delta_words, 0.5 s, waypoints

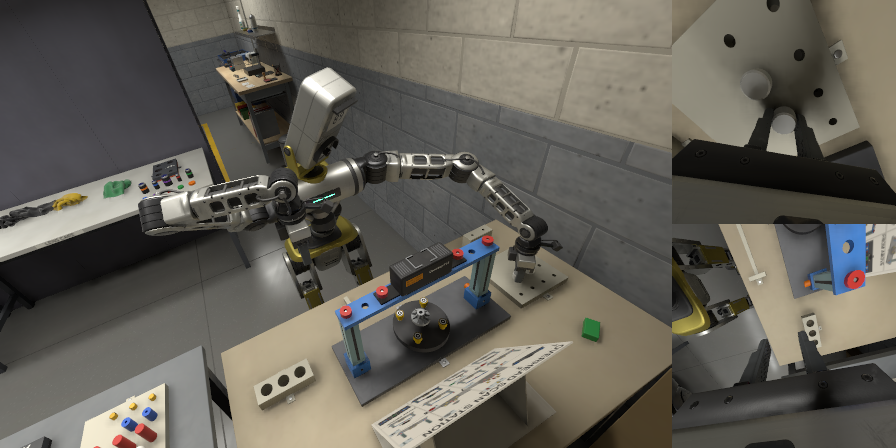R -168 539 578, 0 100 0, 35 0 -94, 39. L 490 887 725, 0 100 0, -34 0 -94, 30. Base. Camera 1685, -10 61 78, 99 16 0

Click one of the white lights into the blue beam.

R right 0 L left 14 up 78 near 15 tipaway 0 close 13 B500500500
